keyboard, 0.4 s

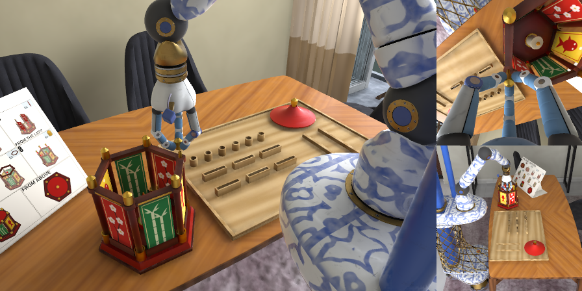R -92 403 601, 0 100 1, -88 -1 48, 12, tips 0 -13 145, 11 7 146, -13 8 146. Base. Camera 1366, -1 57 82, 100 1 0

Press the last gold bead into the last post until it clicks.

> r1 w1 x12
